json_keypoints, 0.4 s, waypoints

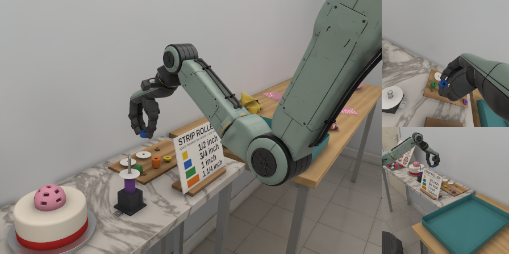R 637 71 179, 1 -1 -100, 99 11 1, 21, tips 20 36 148, 31 76 150, 7 76 150, -14 52 67. Base. Camera -165 511 552, 74 -56 -36, -59 -81 5
{"arm": {"points": [635.9, 71.4, 299.1, 616.5, 68.3, 178.9, 657.5, 72.9, 179.3], "thumb": [19.6, 35.8, 148.5], "index": [30.8, 75.9, 149.9], "middle": [7.5, 76.4, 150.0], "ring": [-13.5, 52.2, 66.9]}, "base": [0.0, 0.0, 0.000]}

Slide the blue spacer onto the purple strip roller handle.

{"arm": {"points": [549.6, 163.4, 308.3, 537.1, 160.7, 188.3, 562.8, 166.5, 188.3], "thumb": [19.8, 44.5, 146.5], "index": [30.2, 72.0, 148.8], "middle": [7.9, 72.3, 148.3]}, "base": [0.1, 0.0, 0.000]}
